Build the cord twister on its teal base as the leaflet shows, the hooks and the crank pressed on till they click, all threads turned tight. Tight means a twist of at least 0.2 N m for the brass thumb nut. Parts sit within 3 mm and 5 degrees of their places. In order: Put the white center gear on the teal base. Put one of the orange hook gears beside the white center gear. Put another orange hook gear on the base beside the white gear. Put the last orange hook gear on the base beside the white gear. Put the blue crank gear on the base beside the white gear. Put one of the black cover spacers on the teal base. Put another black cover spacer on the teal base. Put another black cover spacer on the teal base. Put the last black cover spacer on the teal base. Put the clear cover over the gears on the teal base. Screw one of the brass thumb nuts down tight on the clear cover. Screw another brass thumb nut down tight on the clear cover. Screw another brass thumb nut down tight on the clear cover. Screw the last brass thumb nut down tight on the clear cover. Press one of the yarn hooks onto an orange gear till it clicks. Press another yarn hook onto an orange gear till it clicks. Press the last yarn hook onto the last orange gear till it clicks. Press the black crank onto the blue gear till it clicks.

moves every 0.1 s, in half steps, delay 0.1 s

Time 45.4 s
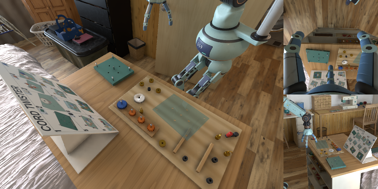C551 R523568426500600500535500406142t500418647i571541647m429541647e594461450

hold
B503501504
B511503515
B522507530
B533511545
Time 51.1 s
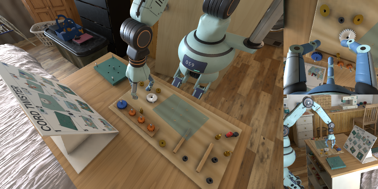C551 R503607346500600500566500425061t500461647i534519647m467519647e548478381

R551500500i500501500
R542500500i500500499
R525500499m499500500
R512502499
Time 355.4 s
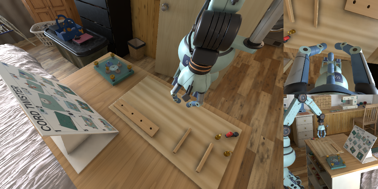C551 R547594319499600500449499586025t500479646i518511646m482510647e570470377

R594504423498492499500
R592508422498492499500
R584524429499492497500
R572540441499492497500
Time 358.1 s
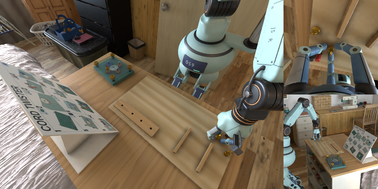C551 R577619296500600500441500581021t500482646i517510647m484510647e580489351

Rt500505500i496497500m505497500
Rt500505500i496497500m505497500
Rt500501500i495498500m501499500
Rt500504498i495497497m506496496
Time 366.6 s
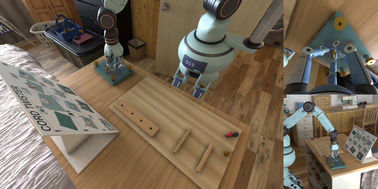C551 R471612391500600500416500554012t500489643i513491640m493515644e530485401

R500456500
R504442497t500497501i502505502m497499501
R524440478500492500500t500494503i504509504m493497502
R545446453500482500500t500493503i506509505m492497502
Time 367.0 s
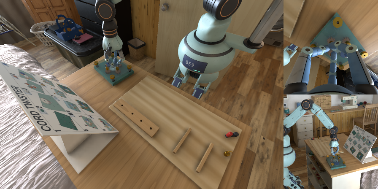C551 R472601390500600500415500553013t500487643i514496641m491515645e534480402

R566464432500474500500t500494502i503511504m493497501
R576482419500468500500t500496501i502509502m495498501
R581494412501462498500
R583500413501458498500i501503501
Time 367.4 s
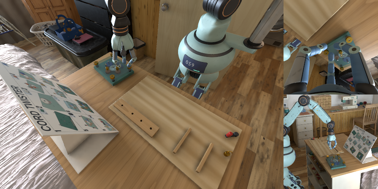C551 R487595374499600500406499534023t500480646i518508646m483511646e545472398

R582500415501458498500t500499500
R583500413498458499500
R583500413498458499500
R583500413499458497500
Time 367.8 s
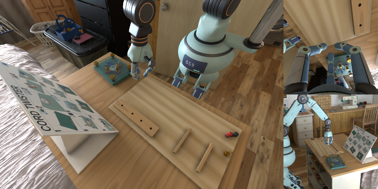C551 R508594353499600500400499498025t500479646i518510647m483511646e557469389

R584500412499456497500
R581502412498458499500
R581502414498458499500
R582500415499458497500
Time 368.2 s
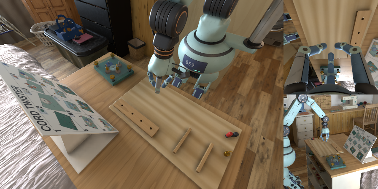C551 R524594337499600500405499470026t500479646i518510647m483511646e562469384

R583500413499458497500
R582500411498458499500
R581500412498458499500
R583500413500458500500
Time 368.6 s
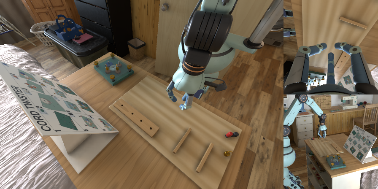C551 R545594316500600500422500438026t500479646i518510647m483511646e570472374

R583500413500458500500
R583500413499458497500
R581504412499458497500
R581508414498458499500
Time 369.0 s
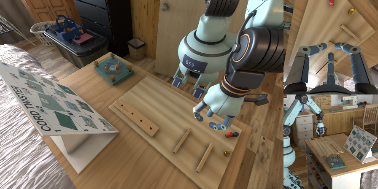C551 R561594299500600501442500418026t500479646i518510647m483511646e575476366

R574522422498460499500
R566538432498462499500
R545552453498470499500
R526558473498476499500
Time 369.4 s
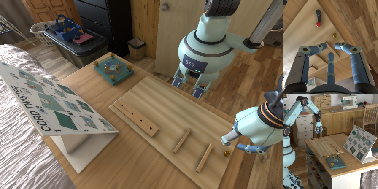C551 R577601283500600500469500405026t500479646i518510647m483511646e582485354

R510548487
R502532496498496499500
R500516500
hold
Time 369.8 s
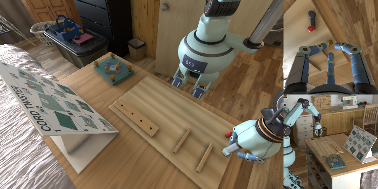C551 R579610281500600500477500403026t500479646i518510647m483511646e583492349

hold
hold
R500514500
R500528500
R498538499
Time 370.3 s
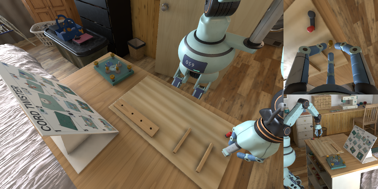C551 R579611281500600500477500403026t500479646i518510647m483511646e583493348

R499538497
R500530500
R500518500
R499510502
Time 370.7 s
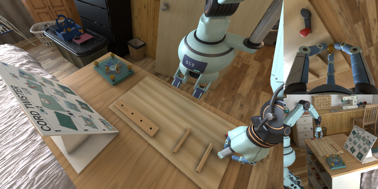C551 R579619280500600500476500403026t500479646i518510647m483511646e583497345

hold
Rm499500500
hold
Rt500500501
R500498500
R500496500t500504501i495498500m503498501
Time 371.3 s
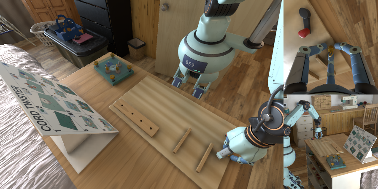C551 R579620281500600500476500403025t500479647i518510647m482510646e582498345

Rt500505500
Rt500506500i495498500m504497500
Rt500506500i495497500m505497500
Rt500506500i495497500m505497500
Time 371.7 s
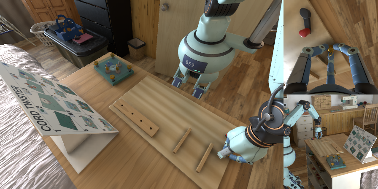C551 R579619281500600500476500403016t500485647i514508647m486508647e582497345

Rt500501499i499499499m505497499
Rt500505497i494496497m505497497
Rt500511494i486492492m513493492
Rt500514493i483491490m515492490
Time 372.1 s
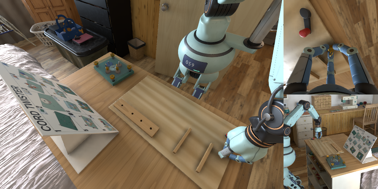C551 R579619281500600500476500403012t500487647i513507647m488507647e582497345

Rt500513494m514492492
R500498500
R500488500i485490490
R500474500
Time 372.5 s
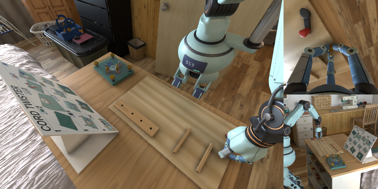C551 R579618281500600500476500403010t500488647i512508647m488507647e582497345

R500456500
R498440504
R488424516
R473416534
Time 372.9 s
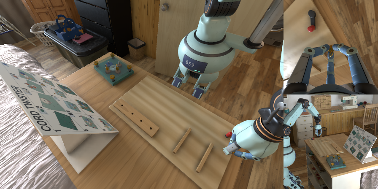C551 R578608281500600499477499403010t500488647i512507647m488507647e583492349

R451432556i484490491m515492491
R434454577t500514492i482489488m517491489
R428476586t500516492i480488487m519490488
R424490590t500516491i479487486m519489487
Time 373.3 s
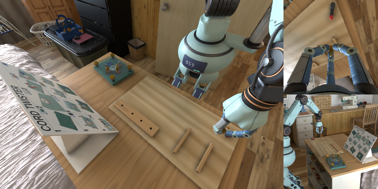C551 R567595295500600499476499403010t500488646i512507647m489507646e579479361

R421498591
R423500592
R423502592502502501500
R422502594
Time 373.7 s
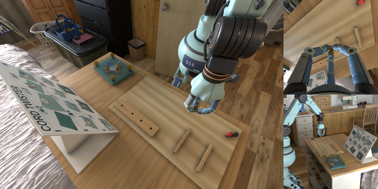C551 R547594317501600499476499403010t500488646i512507647m489506646e571470375

R423500592
R424500590
R424500590
R421500591
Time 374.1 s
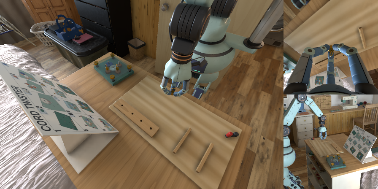C551 R533594334501600499476499403010t500488646i512507647m489506646e567468382

R421500591
R424500590
R421500591503502504500
R421500591
